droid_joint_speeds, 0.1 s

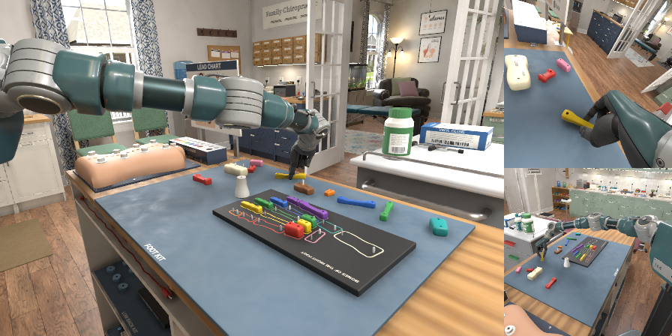R joints 55 72 -70 38 132 -51 -43, 514 -634 24, 4 26 -97, 99 -12 1, 2, tips 15 34 124, 16 59 125, 6 44 67, -10 41 59, -21 40 53. Torso joints 723. Base. Camera -478 -523 362, 95 2 -30, 1 -100 -4

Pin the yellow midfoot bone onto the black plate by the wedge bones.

[0.02, 0.14, -0.02, 0.25, -0.08, 0.04, 0.10, 1.00, 0.000, 0.000, 0.000, 0.000, 0.000, 0.000, 0.000, 0.000, 0.000, 0.000, 0.000, 0.000, 0.000, 0.000, 0.000, 0.001, 0.000, 0.000, 0.00]
